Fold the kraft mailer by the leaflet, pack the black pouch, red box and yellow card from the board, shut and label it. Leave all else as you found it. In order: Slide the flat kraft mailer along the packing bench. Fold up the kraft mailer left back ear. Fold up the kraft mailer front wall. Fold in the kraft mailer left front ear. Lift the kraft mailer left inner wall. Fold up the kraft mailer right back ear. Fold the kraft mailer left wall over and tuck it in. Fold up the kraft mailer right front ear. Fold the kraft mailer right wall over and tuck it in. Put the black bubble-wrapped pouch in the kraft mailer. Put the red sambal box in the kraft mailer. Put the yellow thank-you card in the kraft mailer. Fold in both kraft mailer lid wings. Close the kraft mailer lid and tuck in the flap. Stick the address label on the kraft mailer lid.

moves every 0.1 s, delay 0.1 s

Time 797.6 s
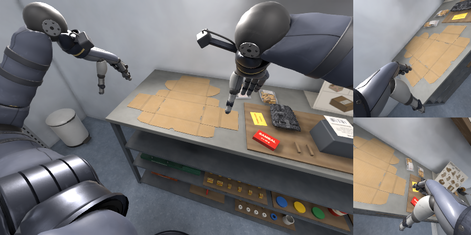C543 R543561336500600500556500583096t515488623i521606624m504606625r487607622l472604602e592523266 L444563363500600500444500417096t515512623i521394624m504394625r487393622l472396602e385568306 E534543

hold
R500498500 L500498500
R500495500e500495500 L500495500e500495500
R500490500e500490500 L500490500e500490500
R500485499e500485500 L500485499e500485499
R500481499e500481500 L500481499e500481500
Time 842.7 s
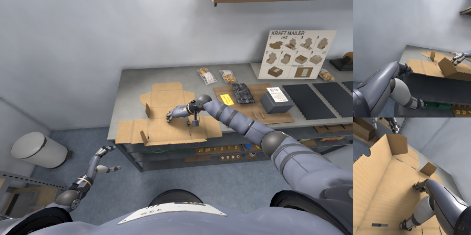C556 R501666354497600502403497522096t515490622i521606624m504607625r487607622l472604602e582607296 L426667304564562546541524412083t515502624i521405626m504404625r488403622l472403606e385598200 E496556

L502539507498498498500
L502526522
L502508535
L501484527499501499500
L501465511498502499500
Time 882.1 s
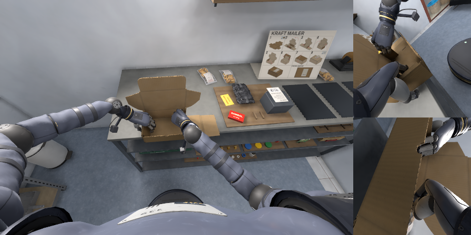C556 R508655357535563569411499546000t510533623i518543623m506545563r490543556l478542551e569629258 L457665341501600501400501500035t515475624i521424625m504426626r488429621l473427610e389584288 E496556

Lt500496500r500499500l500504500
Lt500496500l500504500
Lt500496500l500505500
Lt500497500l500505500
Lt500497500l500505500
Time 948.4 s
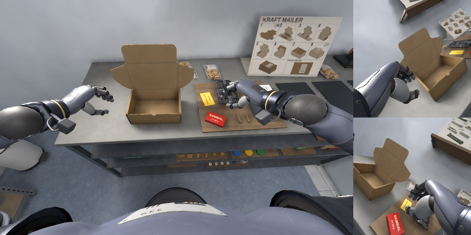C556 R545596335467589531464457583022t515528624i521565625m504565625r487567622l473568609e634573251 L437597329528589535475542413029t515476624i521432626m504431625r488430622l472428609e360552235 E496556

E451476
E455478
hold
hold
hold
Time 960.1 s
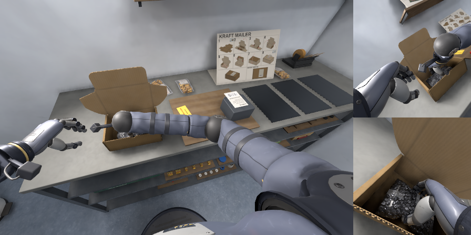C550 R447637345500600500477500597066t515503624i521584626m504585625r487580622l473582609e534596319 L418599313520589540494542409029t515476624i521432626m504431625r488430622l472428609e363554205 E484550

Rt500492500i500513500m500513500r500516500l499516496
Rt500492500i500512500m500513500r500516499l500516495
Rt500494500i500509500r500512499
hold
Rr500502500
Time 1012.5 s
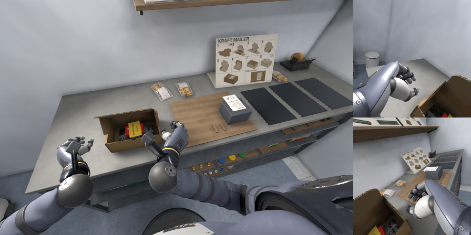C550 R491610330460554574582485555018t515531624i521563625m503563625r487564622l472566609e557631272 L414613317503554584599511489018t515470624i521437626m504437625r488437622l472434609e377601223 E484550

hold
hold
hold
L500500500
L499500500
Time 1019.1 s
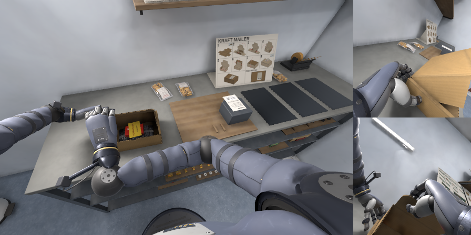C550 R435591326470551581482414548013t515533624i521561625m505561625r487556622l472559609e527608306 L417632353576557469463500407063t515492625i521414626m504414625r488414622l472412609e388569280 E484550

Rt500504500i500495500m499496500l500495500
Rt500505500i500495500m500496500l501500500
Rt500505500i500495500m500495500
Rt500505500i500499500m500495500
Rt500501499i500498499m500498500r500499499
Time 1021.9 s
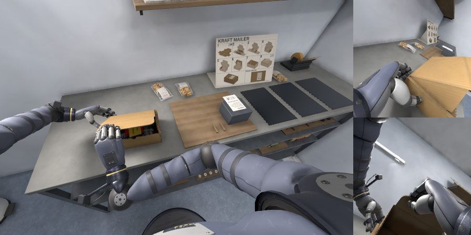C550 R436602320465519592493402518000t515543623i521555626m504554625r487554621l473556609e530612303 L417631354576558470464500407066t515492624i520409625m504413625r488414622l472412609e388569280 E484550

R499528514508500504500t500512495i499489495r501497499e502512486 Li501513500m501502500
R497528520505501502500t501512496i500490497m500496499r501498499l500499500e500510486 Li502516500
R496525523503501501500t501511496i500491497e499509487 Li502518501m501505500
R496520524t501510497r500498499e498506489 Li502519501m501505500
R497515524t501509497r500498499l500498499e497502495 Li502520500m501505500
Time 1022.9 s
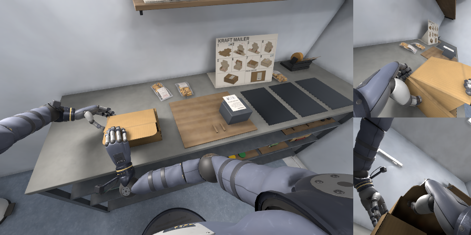C550 R434616329464505593497400505000t515542624i521555626m504556625r487556622l472557609e529619294 L416631355576558471465500406064t515492625i520412625m504416625r488414622l472412609e388569280 E484550

R500503507t501507498i500494498m500497499 Li502520499m500501500
R501502501t500503499i500498499m500499499r500499500l500499500 Li502521499
R503501492t500499500i500501500m500501500r500501500l500501500 Li502521499
R506496479499500500500t500498500i500502500m500502500r500502500l500502500 Lm500499501
R509491469497500499500t500497500i500503500m500503500r500504500l501503500e511511487
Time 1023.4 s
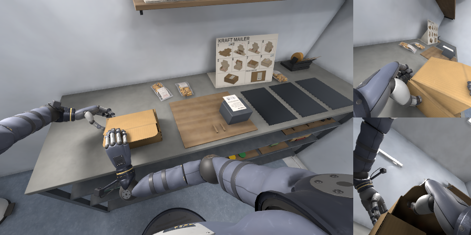C550 R435616326464506593497400505001t515541624i521557626m504557625r487557622l472557610e531619293 L417632354576557470464500407057t515492625i522425625m504416625r488414622l472412609e388569280 E484550

R508484471491500497500t500497500i500504500m500504500r500505500l500504500 Li500498500m500498500
R505478480486499495500t500489500i500510500m500510500r500509500l500509500 Li499486501
R503477490484499494500t500481500i500517499m500517500r500513500l500519499 Li499484501
R502478495484499494500t500475500i499520499m500521500r500517500l500518500
R500479499484499494500i500515500l501513499e496500498 Li499495500
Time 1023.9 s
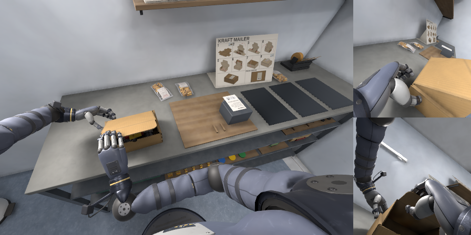C550 R438607315465530589488405527032t515525624i521572625m504572625r487570622l472574610e536624288 L417632353576557469463500407061t515492625i522418625m504414625r488414622l472412609e388569280 E484550

R499480503484499494500i500508500r500510499l501507500e490495505
R497482509484500494500l500505500e486490512
R495484514484500493500e483486516
R495485517484500493500e482483519
R495486518483500493500e481481520
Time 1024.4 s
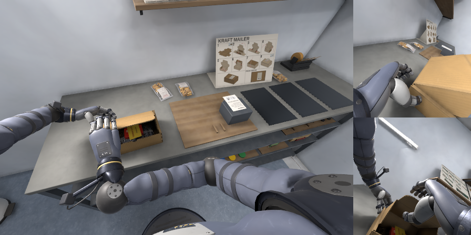C550 R437598318470559574477420555057t515511624i521583625m504583625r487583621l473585609e530620292 L417632353576557469463500407063t515492625i521415625m504414625r488414622l472412609e388569280 E484550

R494486518483500494500e481479520
R494486518484500494500e481476519
R494487519484500493500e482474519
R494487518484500493500e483474518
R496491511490500496500e489483511
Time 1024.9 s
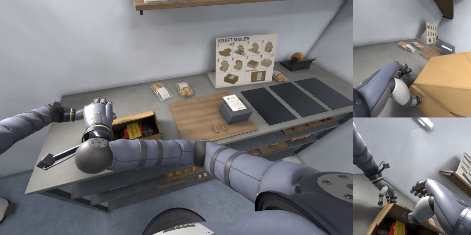C550 R434592328479583552468444577057t515510624i521583625m504583625r487583621l472585609e520608303 L417632353576557469463500407063t515492625i521415625m504414625r488414622l472412609e388569280 E484550

hold
R501499500500500500500
R501500500500500500500
hold
hold
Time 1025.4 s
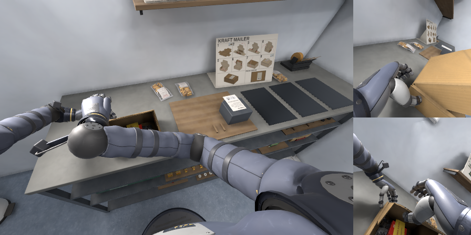C550 R433591329481587546467450580058t515510624i521583625m504583625r487583621l472585609e517604306 L417631353576557469463500407063t515492625i521415625m504414625r488414622l472412609e388569280 E484550

hold
hold
R501500501
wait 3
R502501494507499503500t500509500i500492500m500492500r500492500l500494500e511496510 L500500497500499500500
R505502489514498507500t500513500i500488500m500488500r500488500l500489500e520491519 L499500494500497500500
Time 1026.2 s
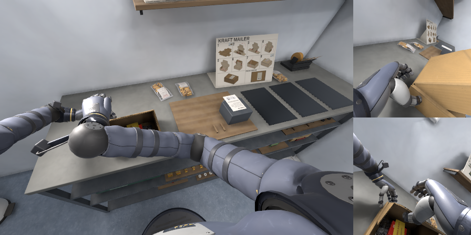C550 R433591330481586547467450580058t515510624i521583625m504583625r487583621l472585609e518604306 L417632353576557469463500407063t515492625i521415625m504414625r488414622l472412609e388569280 E484550

R507504488517498508500t500513500i500488500m500488500r500488500l500490500e521495515 L499499493500496500500
R507505488517497508500t500510500i500489500m500489500r500489500l500490500e518504505 L499499493500497500500
R506504488517497508500t500507500i500495500m500495500r500496500l500496500 L499500493500497500500
R506505488517498507500t500502500i500496500m500496500r500496500l500496500 L499500493500497500500
R505505488516498507500t500499500i500499500m500499500l500496500 L499499493500497500500
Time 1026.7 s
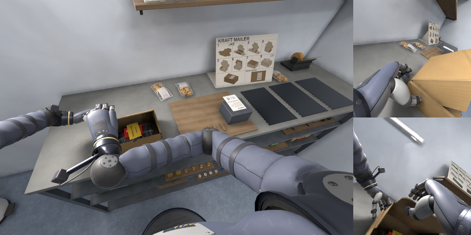C550 R436592324468565569473424559025t515527624i521567625m504567625r487567621l473571610e528604311 L417632350578557474468500405063t515492625i521415625m504414625r488414622l472412609e382566274 E484550

R505504490515497507500t500504499i500496499m500497499 L499500493500497500500
R504503494510498505500t500502500i500499500m500499500 L500500496
Rt500504499i500497499m500498499 L500500499500499500500
Rt500509498i500495499m500497499
Rt499499500i500501500m500501500
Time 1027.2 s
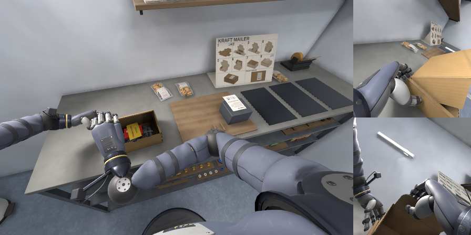C550 R438593320460545580479411540019t516530624i521564625m504564625r487565621l473567610e533606311 L416631348579557477472500404063t515492625i521414625m504414625r488414622l472412609e378564270 E484550

Ri500503501
hold
Rt500498501
Rt500503501i500495500m500496501r500496500l500494500
Rt500504500m500496500
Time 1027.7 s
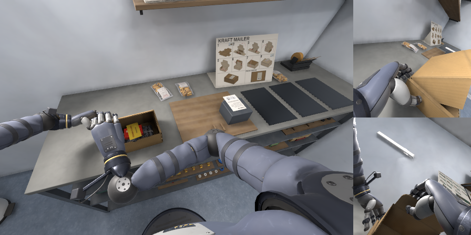C550 R438593321460545580479411540021t515529624i521565626m504565625r487565621l473567610e533606311 L416631348579557477472500404063t515492625i521414625m504414625r488414622l472412609e378564270 E484550

Rt500505500i500494500m500495500r500495500l500494499
Rt500505500m500494500r500495500l500494499
Ri500500499r500495500l500494500
Rt500505500m500494500r500495500
Rt500505500i500501500m500494500r500495500l500501500
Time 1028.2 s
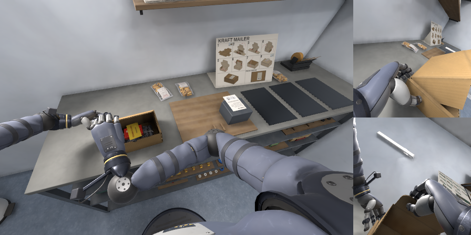C550 R438593321460545580479411540006t515537625i521560625m504556626r487556621l472556610e533606311 L416631348579557477472500404063t515492625i521414625m504414625r488414622l472412609e378564270 E484550

Rt500505500i500501501m500494500r500495500
Rt500505500i500501500m500500499
R500500500t502513495i499494498m501495497r501498499l500499500
Rt503526487i499487495m501491495r501496498
Rt505535480i499482493m501487494r501494497
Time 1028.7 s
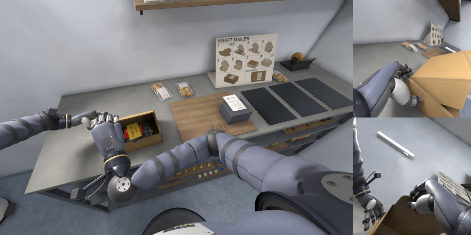C550 R438593321460546579479411540000t515542624i521556624m504554626r487554622l472557609e533606311 L416631347579557477472500404063t515492625i521414625m504414625r488414622l472412609e378564270 E484550

Rt504532481i499486494m501487493l501498499
Rt504532482i499486494m502486493
Rr501493497l500499500
hold
hold
R501506496504500502500e501500500
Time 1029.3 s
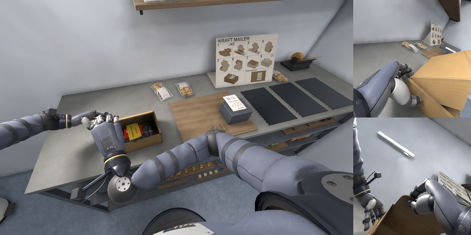C550 R438593321460546579479411540000t516542623i521555624m509554626r487553622l473556609e533606311 L416631347579557477472500404063t515492625i521415625m504414625r488414622l472412609e378564270 E484550

R502513493508500504500e502503498
R503516493509500505500m496485492l500498500
R503516494509500505500
R502517497508501505500
R501516500507501504500m496484491l501498499
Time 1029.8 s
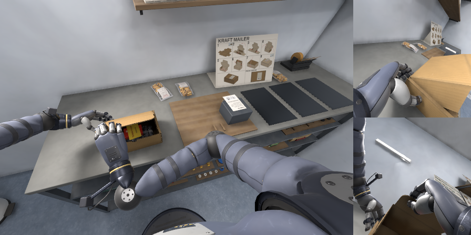C550 R439598317457532584485405528000t516542623i521555624m509554626r487553622l472555609e534607310 L416631348579557477472500404064t515492625i521413625m504414625r488414622l472412609e378564270 E484550

R500510502504500503500
Li501505501
R500503504m499486492r502492497l502498499 Li501507501
Li501508500m500501500
R501504505501501501500t504529485i500489495m501490495r502493497 Li501509500
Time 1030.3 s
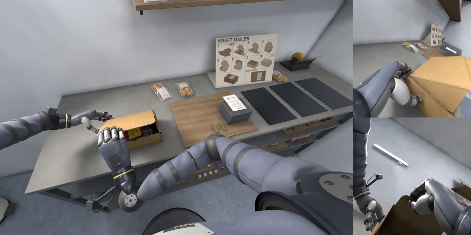C550 R439601317456524586488403521000t515543623i520555624m503553626r487553622l472555609e534609309 L416631348579557478473500404066t515492624i520410625m504414625r488414622l472412609e378564270 E484550

R501513505505501503500t503522490i500492497m503493497l502499500e502506494 Li501509500
R500522506509501506500t502518492i500494498m503494497r501494497l501500500e502512487 Li501510500
R498526510509501506500t501514495i500496499r500495497e500511488
R497527515507501504500t501511496i500497499r500495498 Li502513501
R495525520504501503500r500497499l499499500 Li502516501
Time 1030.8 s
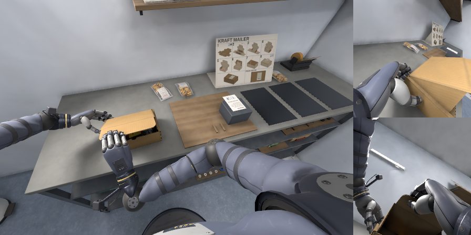C550 R438607317455511589495401509000t515544623i520557624m504556627r487555622l473557609e534612305 L415631349579558479474500403067t515492624i520408625m504412625r488414622l472412609e378564271 E484550

R494521522502500502500t501510496m500493497 Li502517501m500503500
R494517523t501509497i500497499 L504501496i502518500m500503500
R495514523500501500500t500508497l501498499 Li502518500m500503500
R496508517i500498499 Li502518499m500503500
Rt500508497m501494498 Li502518499
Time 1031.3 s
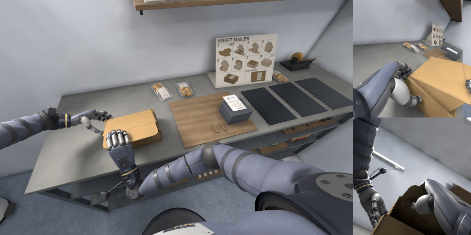C550 R436616325455504589497400503000t516543623i520557624m504555626r487556622l472557609e532613303 L415631348579558479474500403065t515492624i521411625m504415625r488414622l472412609e378563270 E484550

Rl501500500 Li502519499m500501500
R499503508
Rt500507497 Li502520499
Rm500493497l500499500
Rt500505499i500498500m500495498r501497499 Li502521499
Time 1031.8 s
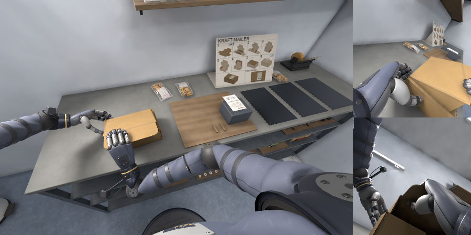C550 R436616326455505589497400504000t516543623i521557624m504555627r487556622l473557609e532613303 L415631349579558479475500403064t515492624i521411625m504415625r488414622l472412609e378563270 E484550

R499502505t500502500i500499500m500498499r500499500l501500500
R500502503t500499500i500501500m500501500r500501500l501501500 Li502522499m501500500
R501502502t500498500i500502500m500502500r500502500l500502500
R501502502t500497500i500504500m500503500r500503500l500502500 Lm500499500
R499502502t500496500i500505500m501504500r500504500l500504500
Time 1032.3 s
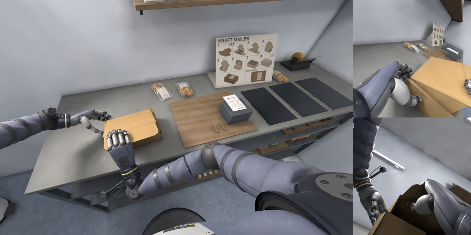C550 R436616325455505589497400504002t516541624i521559625m504557627r487557623l472558610e532614302 L415631349579558479474500403061t515492624i521417625m505415625r488414622l472412609e378563270 E484550

Rt499491500i500507500m500509499r500508499l501506500 Li501514499
R498501504t499491501i500504501m500507499l501506499 Li501512499
Rt499493501i500501501m500504499l501506499 Li501510499
Rm500500499r501501500l502507499 Li501509499
R498500504499499500500t500498500 Li501508499
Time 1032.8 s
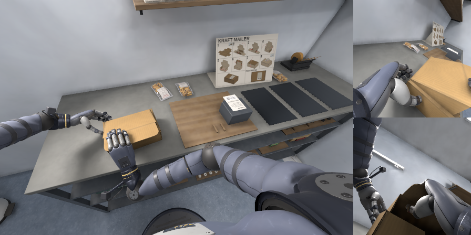C550 R437617324456505590497400504020t515531624i521566625m504566626r487566622l472566609e532614302 L415631348579558479474500403060t515492625i521420625m504415625r488414622l472412609e378563270 E484550

R500494501497498499500 Li501507499
R501488500494497497500e509493511 Li502506500
R500483503490498495500l500500501 Li502505500
R498480505487499494500 Li501502500
R498477505485499493500l500499501 Li501500500
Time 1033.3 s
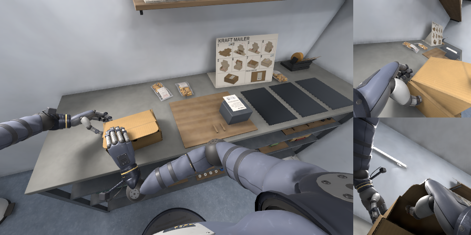C550 R437612324454515587492401513021t515529624i521565625m504565625r488566622l473571609e535612306 L416631348579557478473499404059t515492625i522422625m504415625r488414622l472412609e378564270 E484550

R498474504486500493500l501498500 Li500499500
R499472502488500493500l500497500e499491509 Li500497501
R501473498489499494500l499497500e497491508 Li499495500
R503475492493500497500e496495504 Li499494500
R504479488497500499500e495497501
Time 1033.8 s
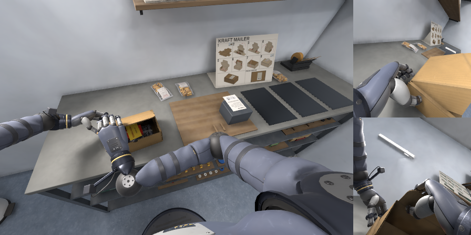C550 R436600325457542580479409537021t515529624i521565625m504565625r488566622l473568609e537608310 L416631347579557477472500404060t515492625i522419626m504415625r488414622l472412609e378564270 E484550

R503487491499500499500 Li499497500
hold
hold
hold
R504500493501497501500 L499500495500496500500
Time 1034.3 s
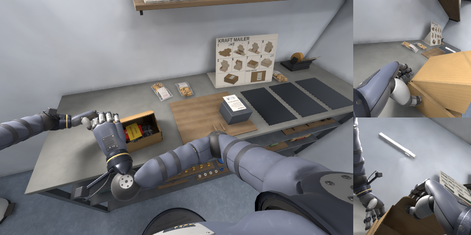C550 R438594322458546578478411540021t515529624i521565625m504565625r488566622l472567609e535607310 L416632347579557477472500404063t515492625i521414625m504415625r488414622l472412609e378564270 E484550

R508500487502495501500 L497500490500493500500
R507500490 L497499492501494500500
L499499497
L500500500
hold
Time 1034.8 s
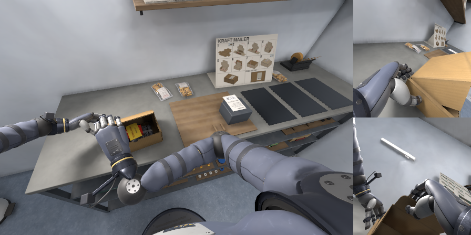C550 R440594318454544577477410537021t515529624i521565625m504565625r488566622l472567609e538608311 L415632345580557484480500402063t515492625i521414625m504415625r488414622l472412609e374562265 E484550

hold
R500499499
R500499498
R500499499
hold
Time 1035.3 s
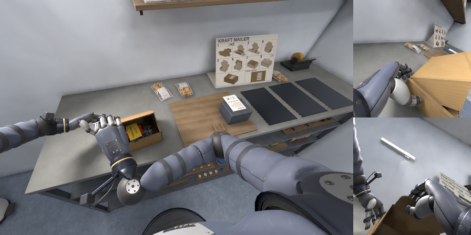C550 R440594318454544577477410537021t515529624i521565625m504565625r488566622l472567609e538608310 L416632345580557483479500402063t515492625i521414625m504415625r488414622l472412609e374562265 E484550

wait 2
Rt500505500i500495500m500495500r500494500l500494500
hold
Rt500505500i500494500m500495500r500494500l500494500
Rt500505500i500494500m500495500r500494500l500494500
Rt500505500i500494500m500495500r500494500l500494500
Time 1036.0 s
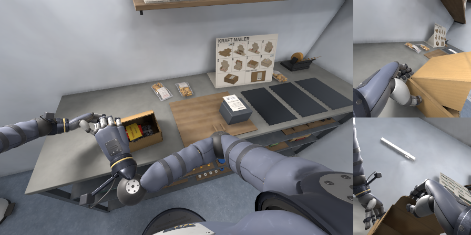C550 R440594318454544577477410537011t515534624i521560626m504560625r488560622l472561610e538608310 L416632345580557483479500402063t515492625i521414625m504415625r488414622l472412609e374562265 E484550

Rt500505500i500494500m500495500r500494500l501494500
Rt500505500i500499499m500495500r500495500l501496500
Rt500505500m500495500
Rt501508497i500493498m500499499r500495499l500496500
R500500500t502521490i499485495m500496496r500496498
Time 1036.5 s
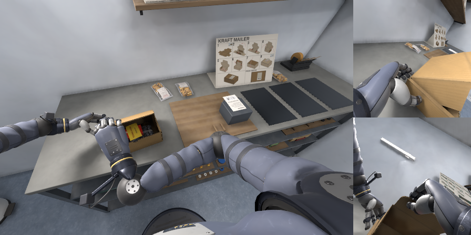C550 R440594318454544577477410537001t515539625i521555625m504553626r488552623l472554610e538608310 L416632345580557483479500402063t515492625i521414625m504415625r488414622l472412609e374562265 E484550

Rt504533481i498479491m501492494r501494497l501497499
Rt505536479i498479490m501492495r501494497l502496499
Rt505535480
R500500499500500501500t504535481m500492497l501497499
R500501499501500502500
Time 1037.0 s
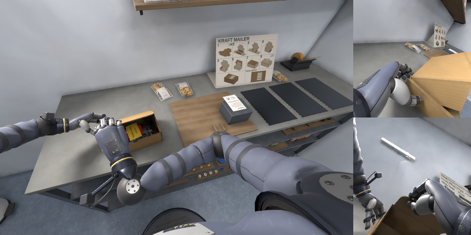C550 R440594318454544577477410537000t516540624i522553626m505552624r487551622l472551610e538608310 L416632345580557483479500402063t515492625i521414625m504415625r488414622l472412609e374562265 E484550

R502506497506500505500
R503512494512500508500
R504516492515500509500e503505496
R504517493516500510500e500504497 Li500501500
R503518495516500510500
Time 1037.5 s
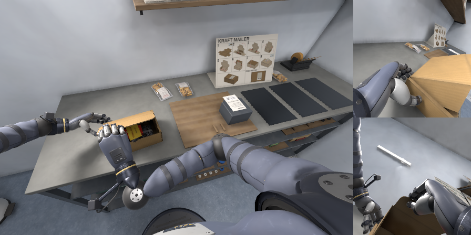C550 R441598315450524583487403520000t516540624i522552626m505552625r487551622l472552610e539610309 L415631345580557483479500402063t515492625i521413625m504415625r488414622l472412609e374562265 E484550

R502519497515500510500 Li500502500
R501520499515500511500m500493496l502495498 Li501503500
R500522500515500511500e491509486 Li501505500
R499525504514500510500e491513482 Li501507500
R498526507511500508500e490513480 Li501509501
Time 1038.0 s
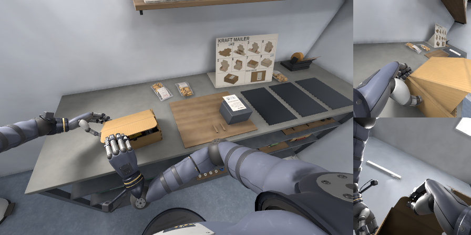C550 R442607313449489585504401490000t515540624i522552626m504552625r487552622l472554611e536615303 L415631346580558484480500402066t515492625i520409625m504413625r488414622l472412609e374562265 E484550

R498518508506500505500e492508487 Li502511501
Li502513501m500503500
Li502513501
Ri497482491r502492496 Li502514500m500503500
Li502515500
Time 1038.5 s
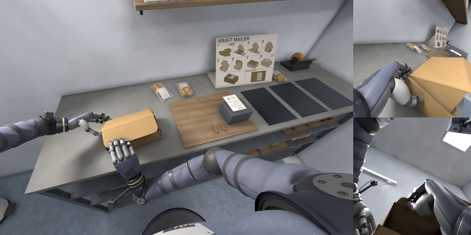C550 R441613314450479584510402481000t515540624i522551625m504552624r487552622l473552610e535617299 L415631346580558485481500402066t515492624i520409625m504413625r488414622l472412609e374562264 E484550

Lm501502500
Li501514500
Lm500499500
Li501513500
hold
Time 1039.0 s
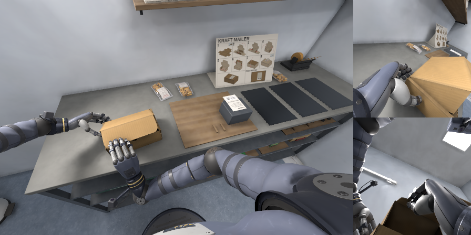C550 R441613314450479584510402481000t515540624i522551625m504552624r488552622l473551610e535617299 L415631346580558485481500402063t515492624i521414625m504416625r488414622l472412609e374562264 E484550

Rt505536480m500494497r501493497
hold
R498501504500500501500
R497502507502499502500
R496504510503499503500e494502496 Li501510499
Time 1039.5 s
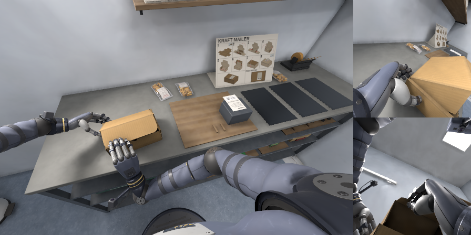C550 R441613314450478584510402481000t515540624i522551625m503552624r488552622l472551609e534617299 L415631346580558484481500402062t515492625i521416626m504415625r488414622l472412609e374562264 E484550

R495505513504499504500e491503493
R495506513505499504500e489502492 Li501509499
R496504510 Li501508500
hold
Li502508500
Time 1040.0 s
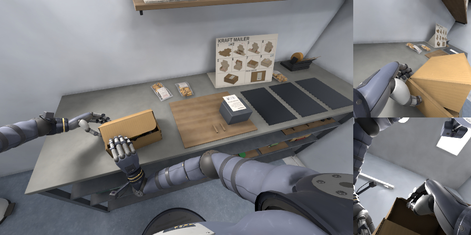C550 R440614318450468580516405472000t515539624i522551625m503553624r488553622l473550609e531618297 L415631346580558484481500402062t515492625i521416625m504415625r488414622l472412609e374562265 E484550

R498502504 Li502508500
Rt505535481i498484492r501492496l502498499 Li502507500
R496503508493499497500t504529486i498487494m501495498r501493497l502499499 Li501507500
R494505513487499493500t504525489i499490496m501496499r501494497
R493506516484499491500t504522491i500492497m501496499r501494497l501500500
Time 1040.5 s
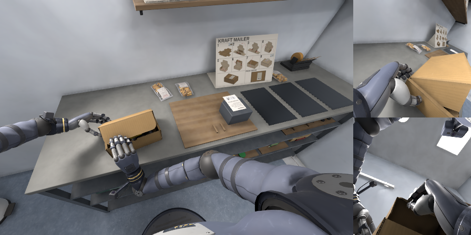C550 R439614319449471581515404474000t514539624i520552625m503555625r488554622l473550609e531618297 L415631346580558484481500402062t515492625i521415625m504415625r488414622l472412609e374562265 E484550

R492507518483499490500t504521492i499492497r500494497l499501500
R491506520483499490500t504521492i500493497r500493497
R491505519483499490500t503522492i500489496m501490497r500494498
R494504514487498493500t502519494i500493497m501489496r501494498l499501501 Li503511500
Rt501507497i500494498m500497499
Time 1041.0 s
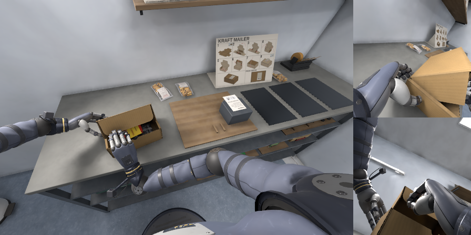C550 R435617326447501585498400500000t515543623i521552625m504554625r487552621l473550608e537617299 L415631345580557484481500402062t515492625i521417625m504415625r488414622l472412609e374562264 E484550

R500500501t501506498r500499500l500502500 Li501504500
R500500500499500500500t501508497r500499500 L502500499500501500500i500502500
Rt502509497i499493498l500501500 Li500501500
Rt502510497m500499500r500499500 Li499500500
Ri499493497 Li499499501
